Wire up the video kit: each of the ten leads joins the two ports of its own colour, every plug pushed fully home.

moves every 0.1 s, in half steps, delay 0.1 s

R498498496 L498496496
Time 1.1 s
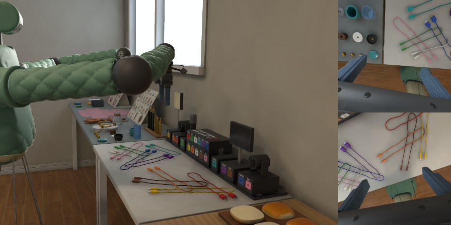C510 R497552616500600500521500402110e472513493 L436554748500600500521500402110e317518787

B501495497
B503482491
B505469485
L502492487 B506463482
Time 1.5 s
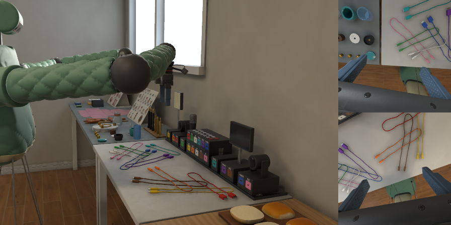C510 R498551610500600499520499402110e472513488 L440555743500600499520499402110e321518785

R502498487 B505468485
B503482491
hold
hold
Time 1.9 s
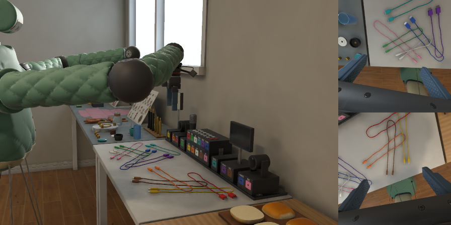C510 R504552589499600501516501401110e472513470 L451553724499600501516501401110e333518773

hold
hold
hold
hold
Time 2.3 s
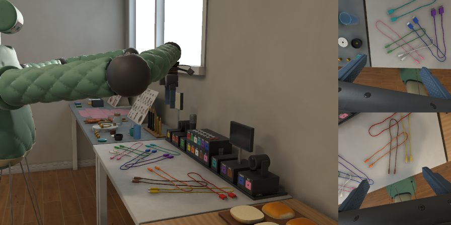C510 R503551594500600499516499401110e472512471 L449555728500600499516499401110e333518773

hold
hold
hold
hold
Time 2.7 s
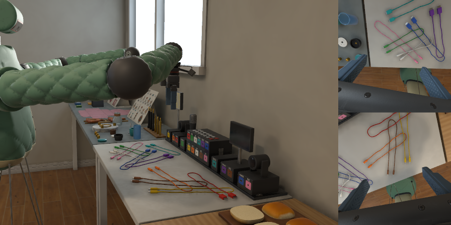C510 R503551592500600500516500401110e472512471 L450554727500600500516500401110e333518773

R491498479501500498500 L510500480501502491491
R483498455502498497500 L523504458503502482471
R469498431502498494500 L538510434505504469500
R456496411501496491500 L549516419508504459474
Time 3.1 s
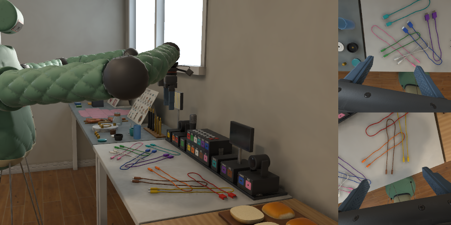C510 R501552587501600500517500401110e470513466 L453556722508600501515500401081e334518773

R446496394501496491500 L557522408508506451500
R441496383503494490500e438508391 L561524406506506447478e532496496
R441498381503494490500 L561522406505506449500
R439496379501494488500 L556520412504506454491
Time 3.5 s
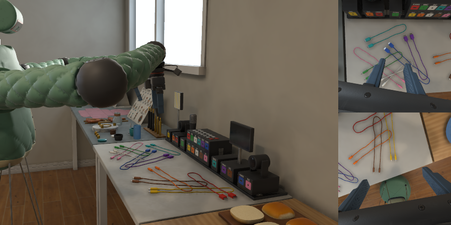C510 R490551565509600502521500402110e459514445 L466561703542591505512500401038e338518772

R441498381503496490500 L542516432501506464500
R441498381503496490500e400518393 L530510452502504474500
R440498378503494490500e387516396 L513504475501502486500
R439496379501494491500e379520400 L503498490
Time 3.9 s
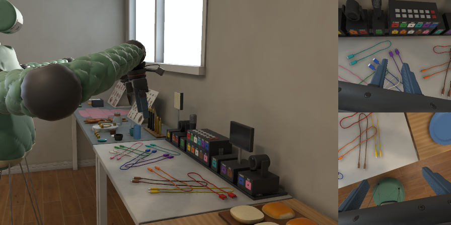C510 R477551540518598505524500403110e438517420 L474564691562578505508500400030e345518772

R437498378503494490500e362524400 L498496499500500497500
R439498379503496490500e352524408
R444498383503496490500
R446498384503496490500
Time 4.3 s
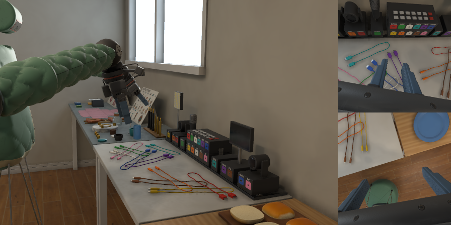C510 R465551514525596508528500404110e408522398 L474564690563577505508500400030e345519772

R445498389501494491500
R444498393501494491500
R445496391503496490500
R448496391504496491500e324534484
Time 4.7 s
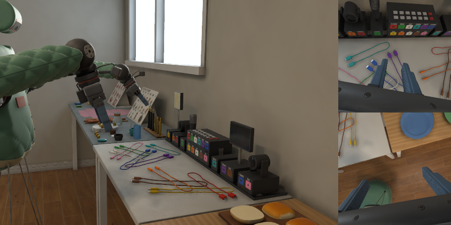C510 R453551491532594511532500405110e370528385 L474564690563577505508500400030e345519772

R449496394503496492500e333534495
R448498401503496492500e342534507
R456498421501496491500e372528513
R468500442e413524511
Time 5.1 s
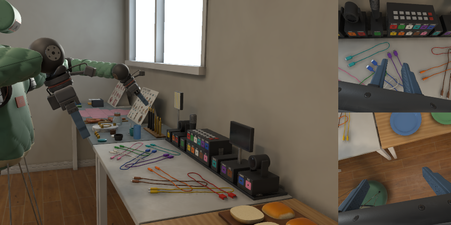C510 R442551469538591514535500406110e332535384 L474564690563577505508500400030e345519772

R482498467500500497500
hold
R498498499500500500500
L497498500
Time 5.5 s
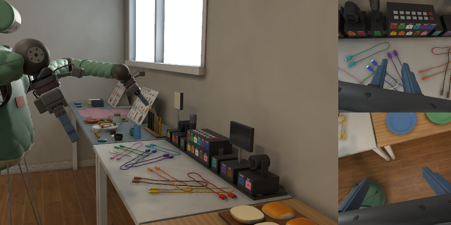C510 R439551463540591515535500406110e319539386 L474564690563577505508500400030e346519772

hold
R496496499
hold
R496494499 L497496500
